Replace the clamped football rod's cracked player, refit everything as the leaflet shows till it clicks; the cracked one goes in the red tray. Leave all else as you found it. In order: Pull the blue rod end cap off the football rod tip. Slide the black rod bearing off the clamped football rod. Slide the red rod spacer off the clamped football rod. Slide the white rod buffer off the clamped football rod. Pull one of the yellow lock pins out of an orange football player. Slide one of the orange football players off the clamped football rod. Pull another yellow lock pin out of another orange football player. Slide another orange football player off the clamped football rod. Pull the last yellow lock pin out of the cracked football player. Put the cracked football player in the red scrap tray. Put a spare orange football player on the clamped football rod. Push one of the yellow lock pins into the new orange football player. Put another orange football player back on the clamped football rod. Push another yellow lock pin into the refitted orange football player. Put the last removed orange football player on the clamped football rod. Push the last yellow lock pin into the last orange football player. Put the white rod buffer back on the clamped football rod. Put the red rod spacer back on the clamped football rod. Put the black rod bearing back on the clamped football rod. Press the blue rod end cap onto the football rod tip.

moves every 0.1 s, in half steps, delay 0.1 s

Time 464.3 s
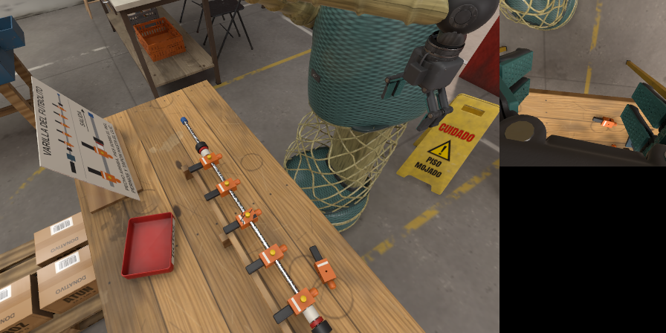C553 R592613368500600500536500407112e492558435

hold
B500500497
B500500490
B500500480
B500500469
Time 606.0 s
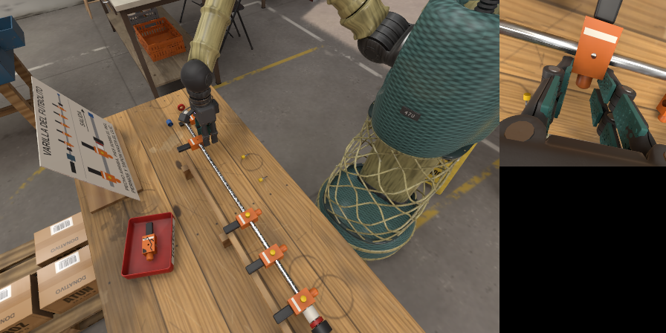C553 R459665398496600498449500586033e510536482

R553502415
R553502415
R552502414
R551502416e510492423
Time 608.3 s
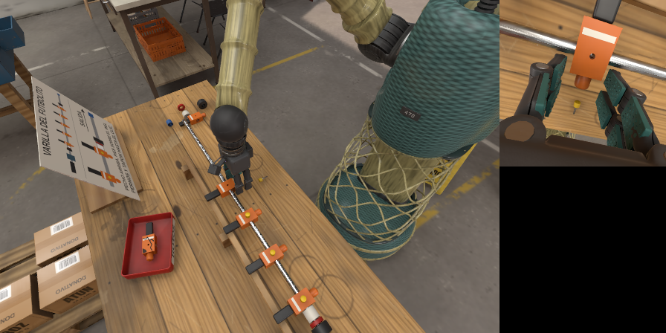C553 R485665356501600500449500586050e512535448

hold
hold
R500488500
R502476501500500500492
R510460507
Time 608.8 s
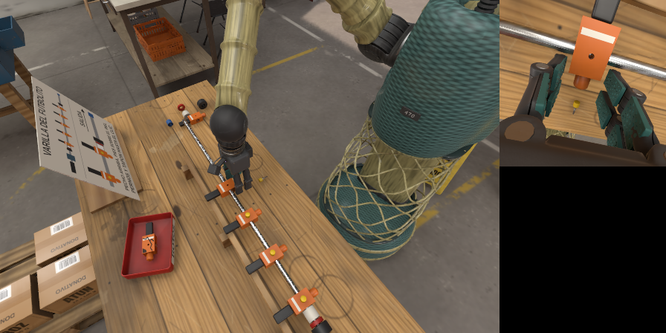C553 R484663356501600500449500586050e513534449

R521454516e522470527
R536462529e528464533
R547482540
R546510539500498500500
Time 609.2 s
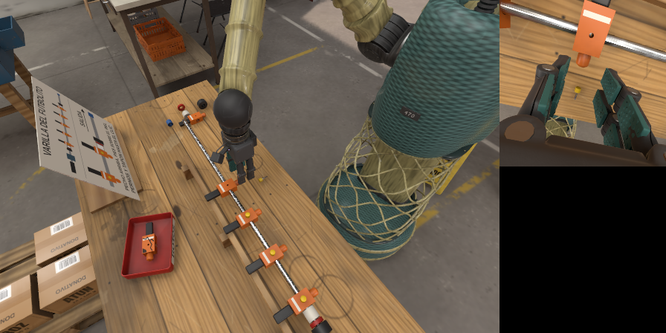C553 R490655361500600500449500586042e518527456

R537532530
R522554517500500500500
R510562507
R503550502
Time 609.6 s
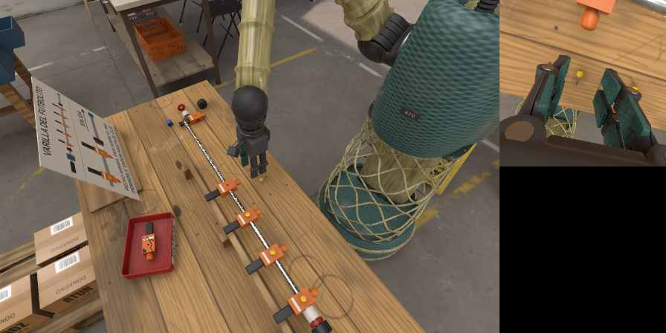C553 R497664367500600500449500586042e517528454

R502532501
R502514501
hold
hold
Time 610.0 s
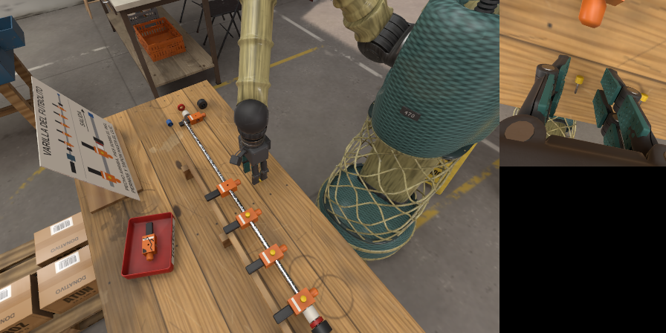C553 R497670367500600500449500586042e516530452

R498512499500500500487
R498528499e497508478
R500546497e492514467
R500554497
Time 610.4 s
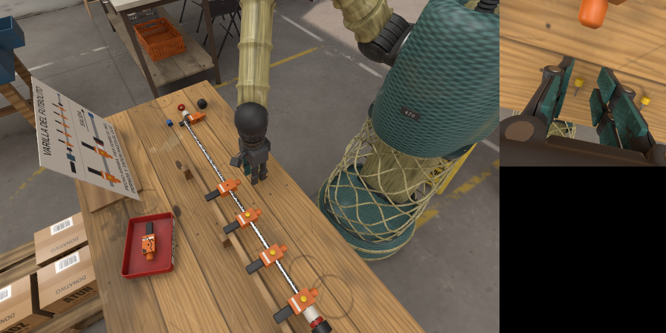C553 R497674367500600500449500586029e515532448

R500546500
R500530500
R502514501
R502506501500500500490
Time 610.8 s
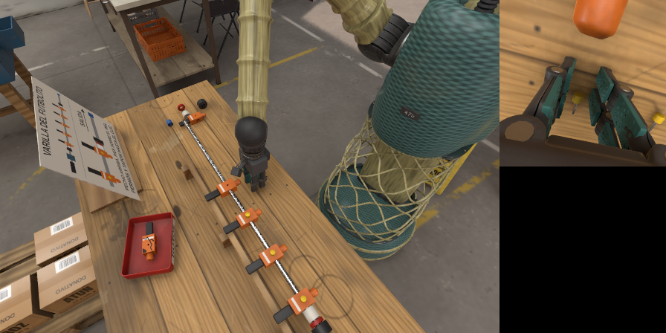C553 R497682367500600500449500586029e513534444

R502506501501500498490
R502506501501500498475
hold
hold
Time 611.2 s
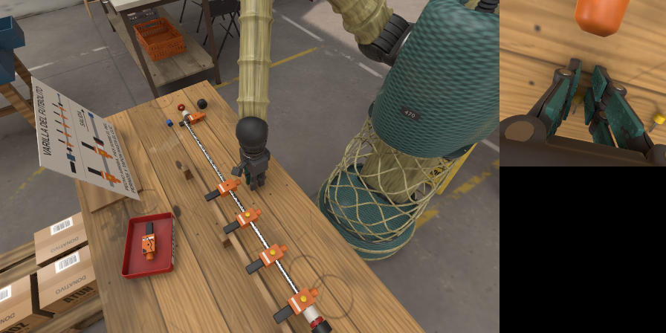C553 R497682367500600500449500586011e513534444

hold
hold
hold
Re491510506
Re478522523
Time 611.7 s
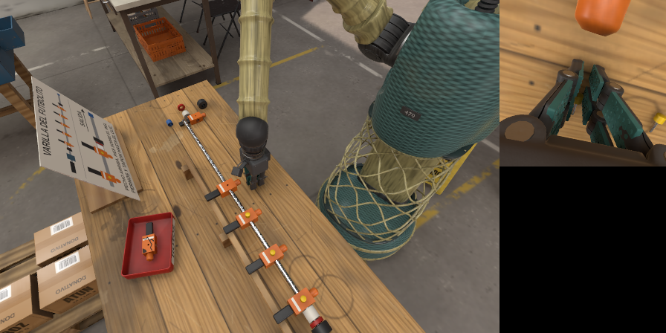C553 R497682367500600500449500586011e513535445

Re465534536
R500504500e459540542
Re459544542
Re460546543
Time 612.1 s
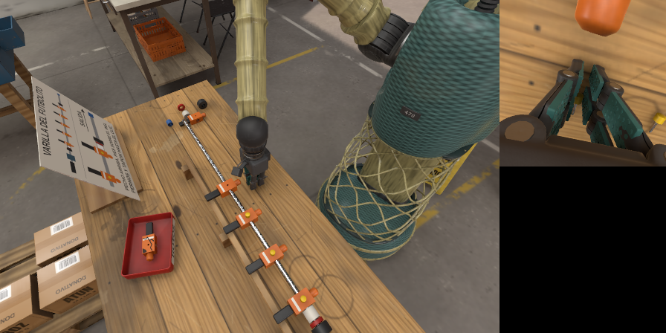C553 R497682367500600500449500586011e505542453

Re460550543
R500504500500500500500e462552541
R500498500e470544537
R500484500e488520526
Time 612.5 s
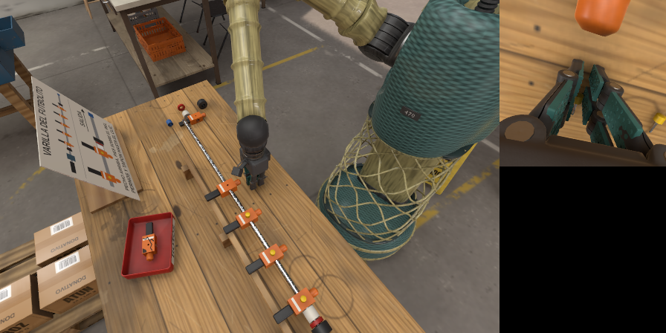C553 R497682367500600500449500586011e498551462

R500464500
R501440498496500505500
R500430497493500510500
R500438497487498518500
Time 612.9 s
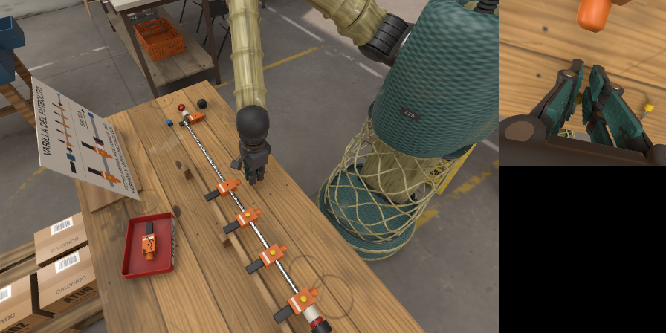C553 R497671367496600497449501586011e501547468

R499450494484498525500
R498452493481496528500
R499450492480496530500
R498452493477498530500
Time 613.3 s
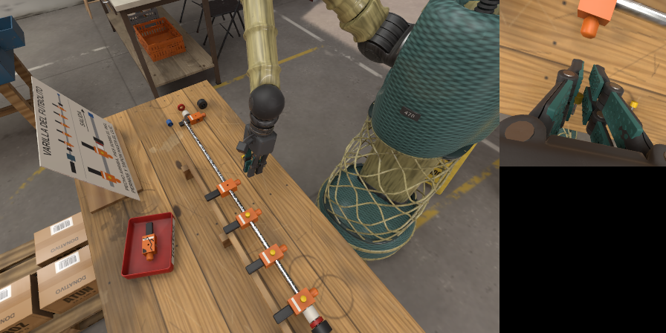C553 R496660365477596483446502584011e510536473

R493456492476498532500
R490462490476496532500
R488470489479496532500e508492516
R487480488479496532500
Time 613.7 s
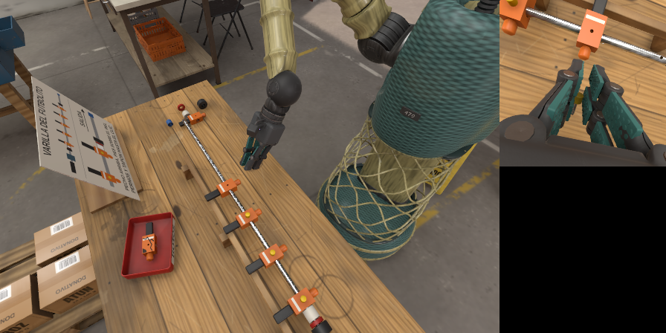C553 R494652363456584467443503582011e516529477

R484488488476496532500
R484492485476496532500
R482494484476498532500
R479496484476498532500
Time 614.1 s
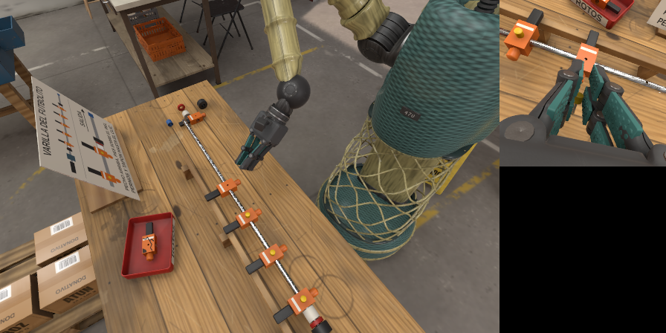C553 R491650360440565453441503580011e509538480

R479498484476496532500
R481496486476496532500
R482496487476496532500
R482496487476498532500
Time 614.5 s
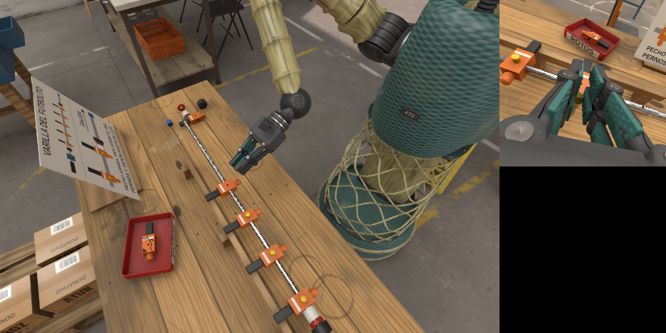C553 R487649358430543443438503578011e502547480

R481496486476498532500
R481498486476496532500
R481500488477496530500
R480502490481498528500e476544472
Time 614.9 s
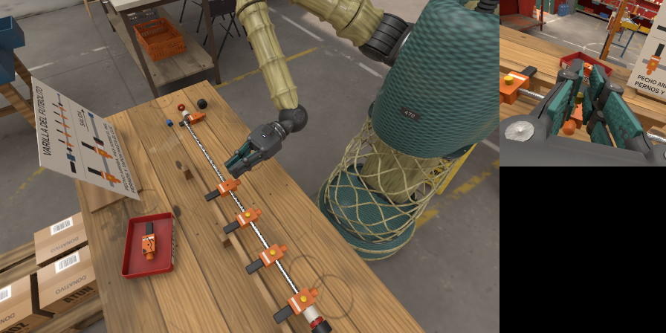C553 R483648354425513435435501576011e493562476

R483506490485500524500e482534464
R488516489491500516500
R493518492496500509500
hold
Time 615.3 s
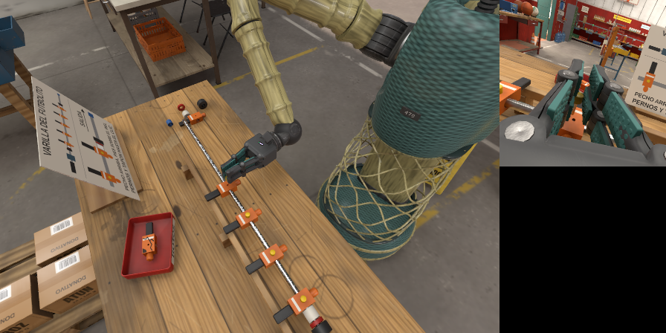C553 R480651352425498434434499575011e490568469

R499504502
hold
R500500500
R499500502
R498504503
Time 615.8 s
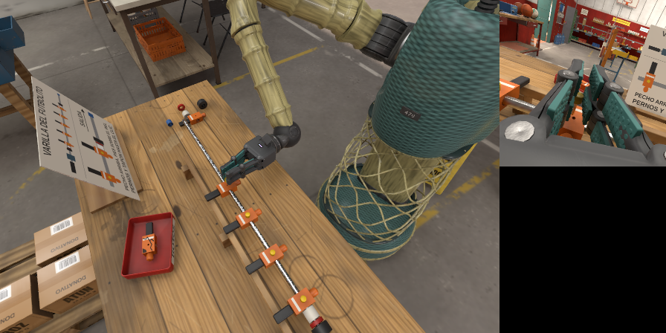C553 R480651352425498434434499575011e489569470

R498508506
R498510503
R499508502
hold
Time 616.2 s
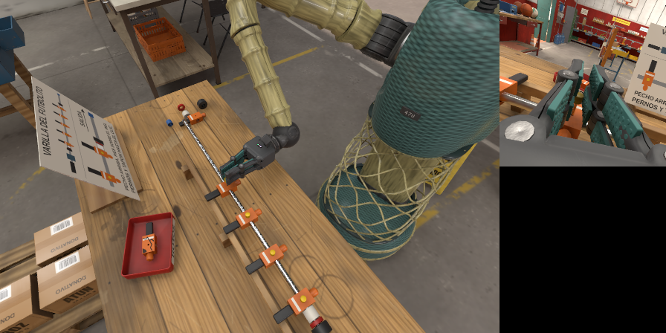C553 R479653353425498434434499575011e489570470

hold
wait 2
R500500500
R499502502
R499504502
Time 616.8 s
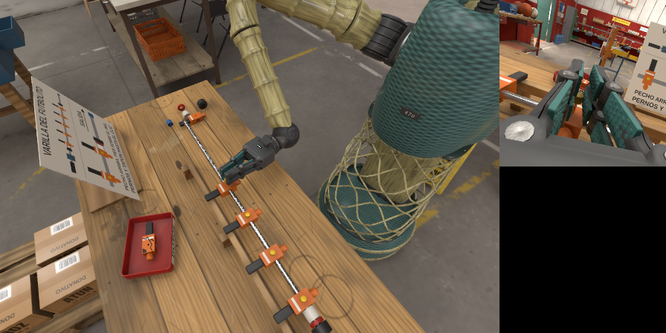C553 R479653353425498434434499576011e489570470

R500506500
hold
R500504500500500500500
hold
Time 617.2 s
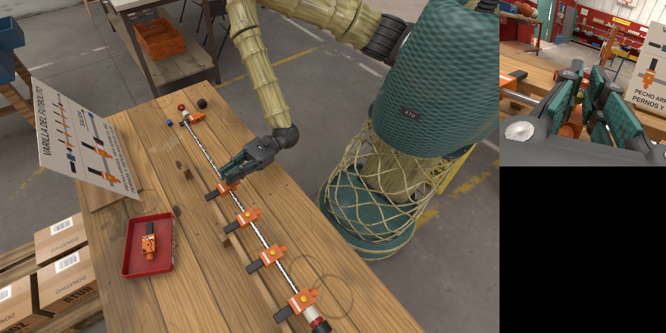C553 R479654354425498434434499575011e488571470

hold
R500508500
R500514500
R500522500
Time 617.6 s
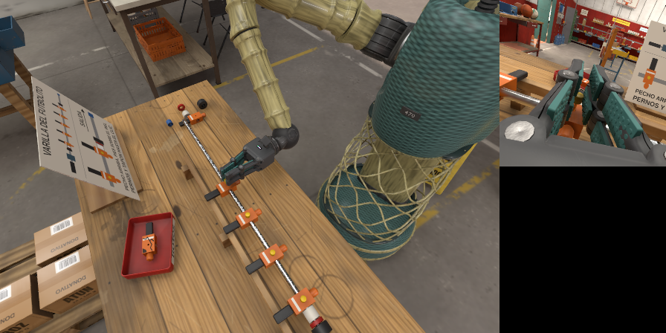C553 R479655354425497434434499575011e488572469

R500524500
R498522499
R498522499
R498516499
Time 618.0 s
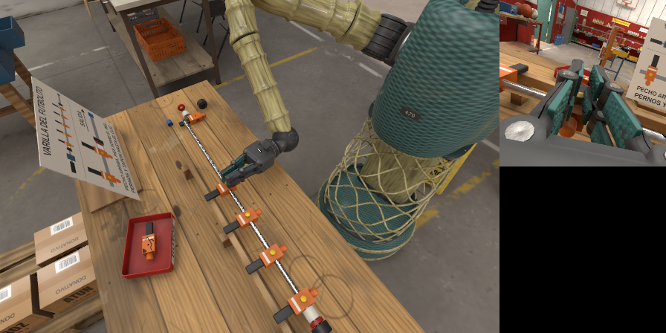C553 R479658354425497434434499575011e487574468

hold
R498512499
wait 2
R498508499
R498504499
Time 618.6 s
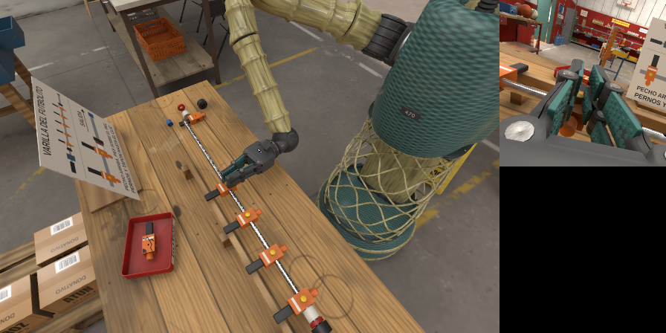C553 R479658354425497434434499575011e487574468

R498500499
R500496500
hold
hold
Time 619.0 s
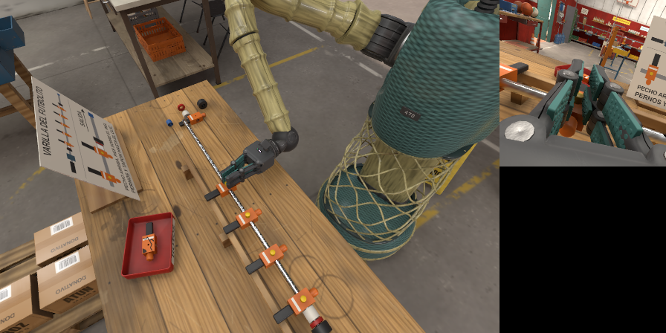C553 R479658353425498434434499575011e487574468

R500498500
R500500500500500500518
hold
hold
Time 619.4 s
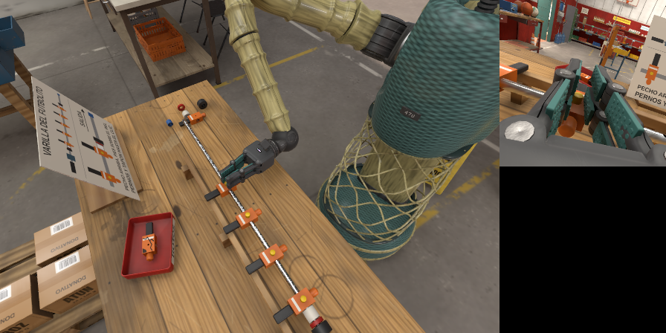C553 R479658354425498434434499575030e487574469

hold
R501500498
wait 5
R503500500
hold
R501500498
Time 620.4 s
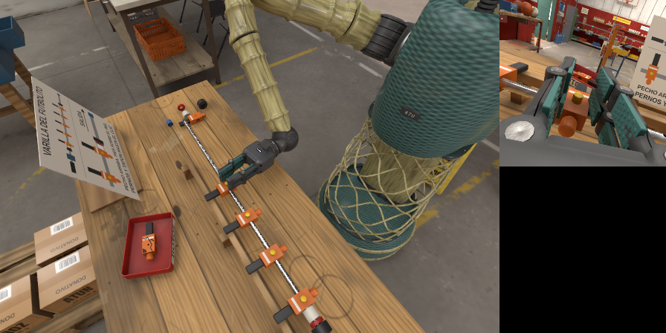C553 R479658353425498434434499575029e487574468

hold
hold
R505486504e506488502
R508474509500500500521e509478512
R509466514502502497500
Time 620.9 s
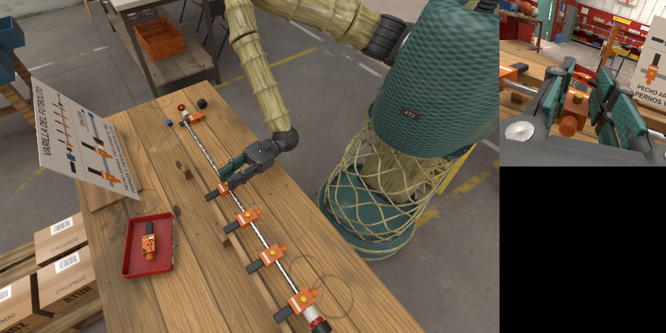C553 R480656354425498434434499575029e488571469

R506468522506502492500
R499480532512502484500
R494494541517502478500
R492498547520502473500
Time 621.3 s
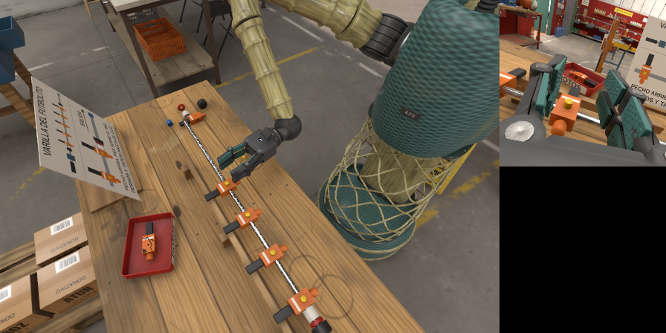C553 R480651360424509436435500576050e492564482

R490500550523504470500e537448580
R490498553523504470500e545444571
R493498552523504470500
R493500552524504468500
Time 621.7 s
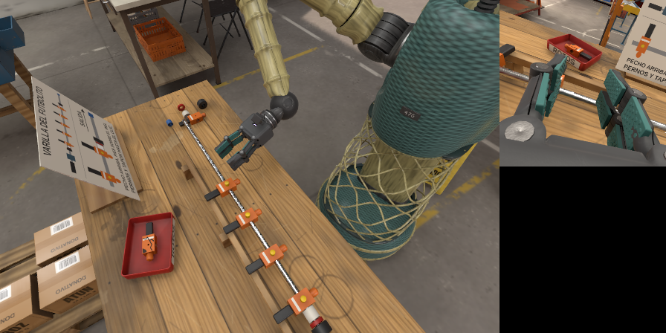C553 R478651371428535441437502578050e501554498

R492500551524504468500
R492500551523504470500e566418519
R492500551524504468500e574404498
R490500553526504469500e583394472
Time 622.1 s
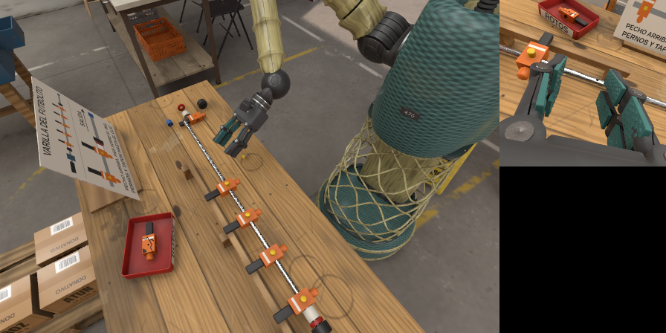C553 R476652383438560450440504580050e514538504

R490498553524504471500e591386445
R489498552522504474500e583402439
R488500546520504477500e570422440
R485502546517504478500e563434432
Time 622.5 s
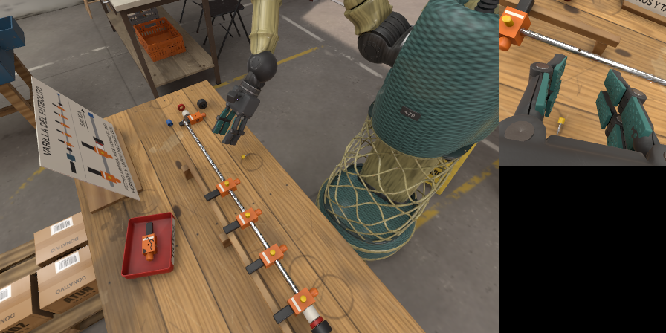C553 R475651394451579462442504581050e530519495

R483502542514504481500e552450441
R484500538512502487500e540462447
R483504540511502488500e518484479
R481504538511502488500e492512531
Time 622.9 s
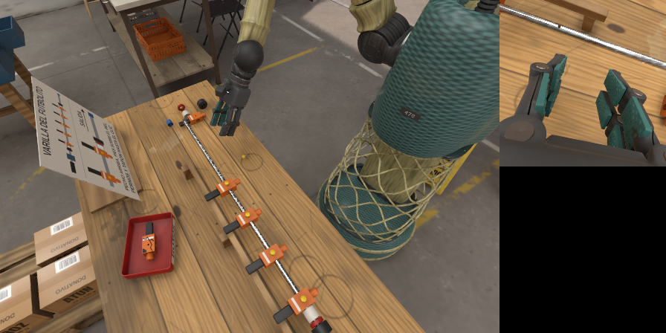C553 R471651403461587470444503583050e539511487

R478506549511502486500e474534568
R465506571513502482500e471540578
R455508586517502478500e467550588
R453508592518502476500e465562591
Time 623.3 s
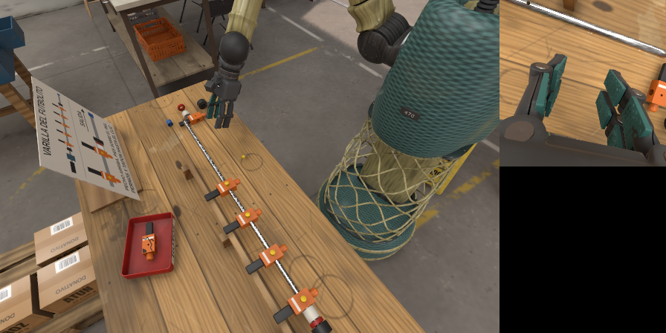C553 R464653416471593478446503584050e532520504

R451510596517502478500e469560579
R448510596517502478500e473554560
R451510593518502479500
R454516588517502480500
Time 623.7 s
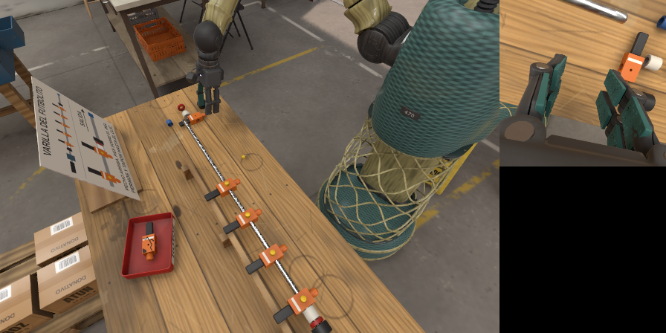C553 R454655437488599490447503585050e527533519

R459530579516502482500
R469552554511502488500
R483562530509502494500
R493552512
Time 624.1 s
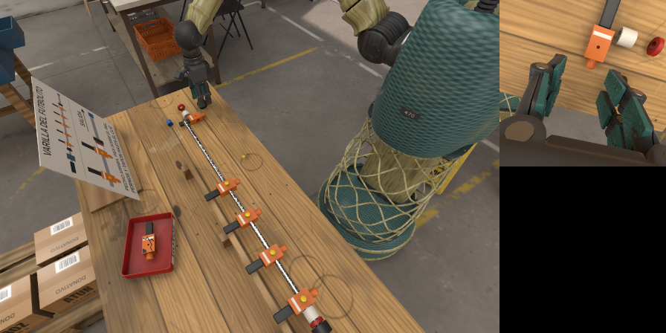C553 R446664451500600498448501586050e520541520

R500532503
R503512500
hold
hold
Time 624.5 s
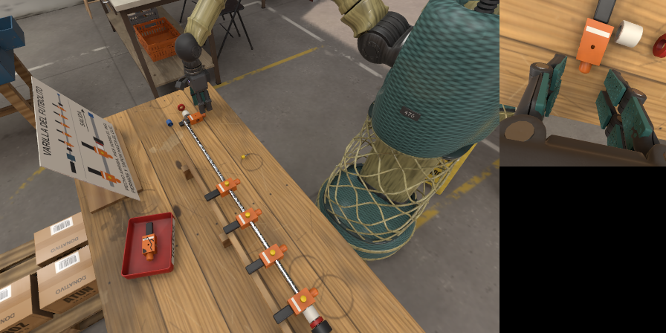C553 R446670452500600500449500586050e518542519

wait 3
R501498498
hold
hold
R500510500
R499524502500502500500
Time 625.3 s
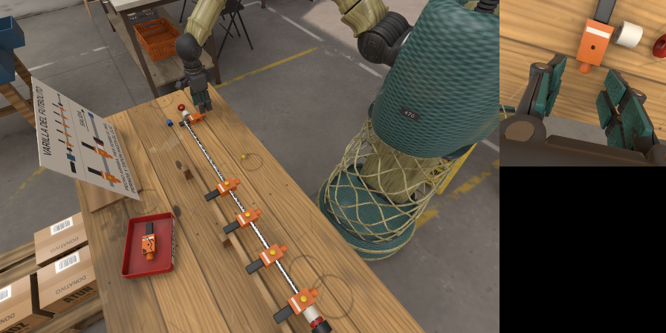C553 R446670452500600500449500586050e517542519

R499540502
R499548502e480516487
R500540500
R501524498
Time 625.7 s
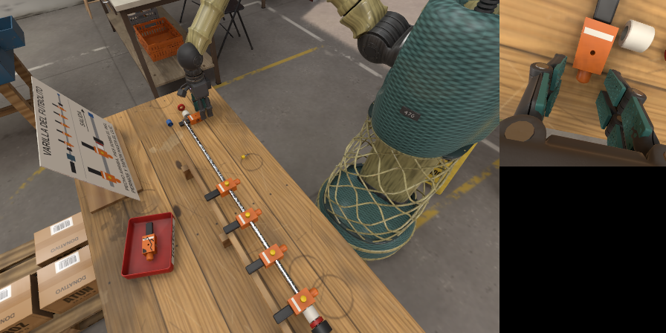C553 R445680453500600501449500586050e513546516

R501510498
hold
hold
R503498500500500500460
R503498500500500500460
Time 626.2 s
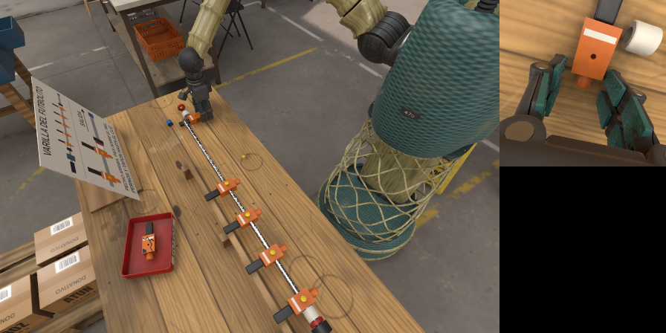C553 R445681453500600500449500586050e513547516

R501498498500500500460
R501500498500500500467
hold
hold
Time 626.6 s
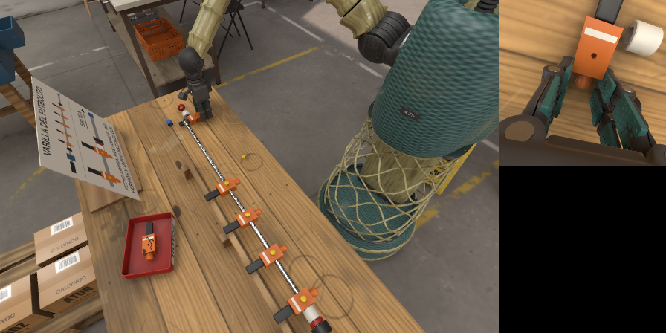C553 R445681453500600500449500586033e513547516

R500486500
R500470500
R498446496
R493432490499500502500
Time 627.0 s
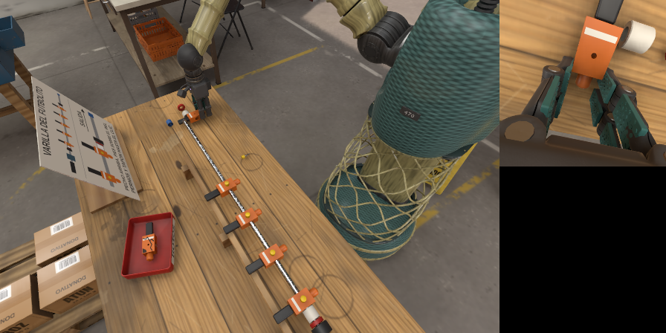C553 R445675453500600500449500586033e515544518

R476438475498500503500
R463458460498500503500
R458480449499498504500e481498458
R465492444498498506500e479500454
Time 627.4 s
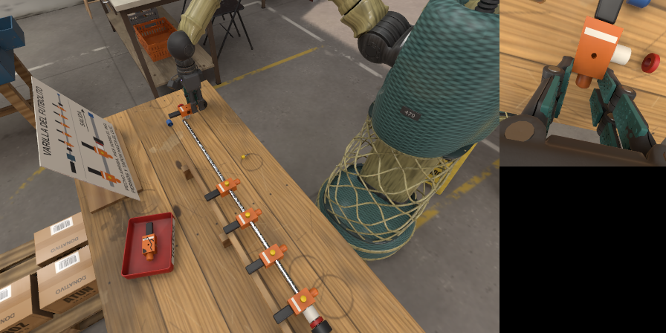C553 R438666445498600499449500586033e514543513

R486494452e487498468
R504496468e496496482
R506498485e500496493
hold
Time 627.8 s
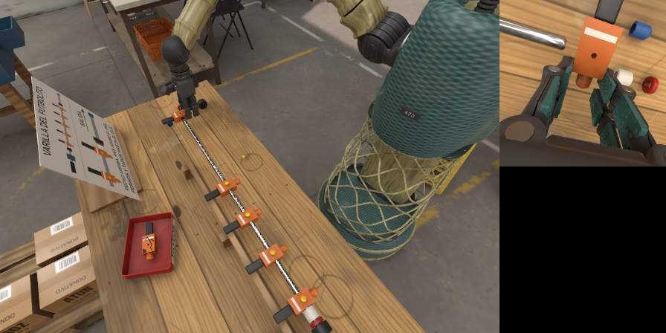C553 R436665438496600498449500586033e512542508

R501498498
hold
R502498497
R506498492
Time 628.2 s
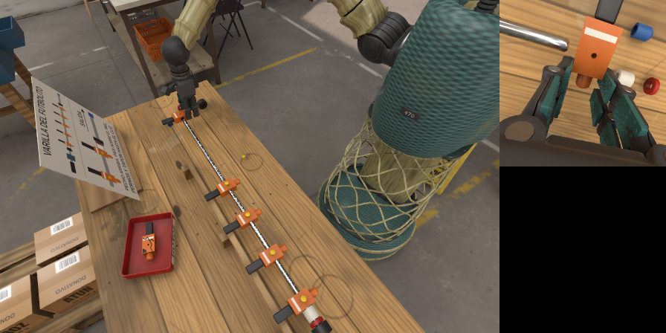C553 R436665437496600498449500586033e512542508

R512496484500498500500
R515496476
R518498473
R518498473
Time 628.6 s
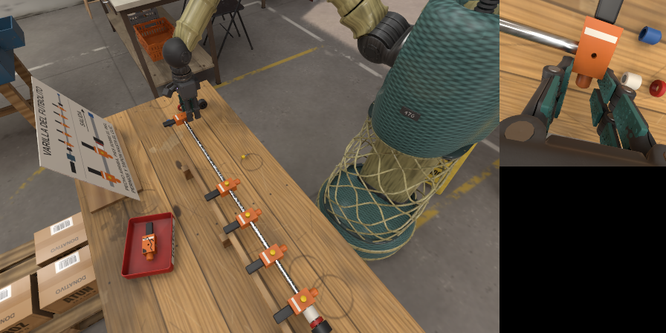C553 R439665433496600498448500585033e512541505

R515498476
hold
R504498495
hold
